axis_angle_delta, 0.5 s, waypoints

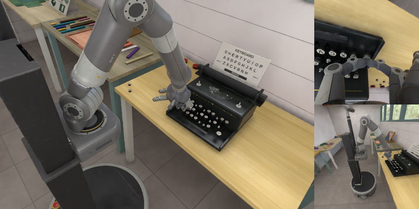R 508 -81 59, 31 15 -94, -31 95 5, 0, tips 0 -11 157, 30 125 157, 0 9 160, -30 123 159. Base. Camera -136 -576 784, 52 53 -67, 74 -67 5

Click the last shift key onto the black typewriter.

position: -0.1 0.2 0.2; rotation: 0.62 0.78 0.07 0.5; thumb: 0.0 -0.2 0.0; index: 0.0 -0.8 0.6; middle: 0.0 -0.3 -0.1; ring: 0.0 -0.1 0.1
base: 0.0 0.0 0.0
